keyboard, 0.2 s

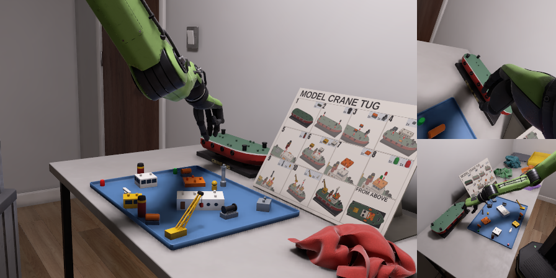R 10 275 1302, 17 98 13, 45 -20 87, 20, tips 15 29 124, 24 64 125, 6 64 125, -10 41 66. Base. Camera 397, 1 22 98, 100 -2 0

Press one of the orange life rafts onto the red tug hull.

> a1 f4 s46 i1 q3 l2
